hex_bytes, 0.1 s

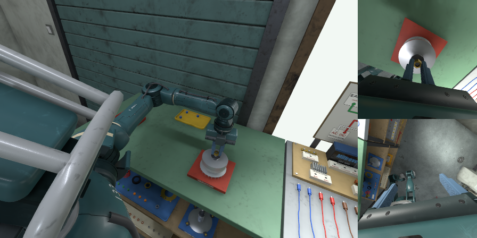R 207 311 -128, 0 100 0, 17 0 -98, 110. L 178 510 492, 0 100 0, 96 0 -27, 18. Base. Camera 633, 3 58 81, 100 -4 0

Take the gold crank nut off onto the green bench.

8008008008008008000008017F78077FB8045EDFFB800800800
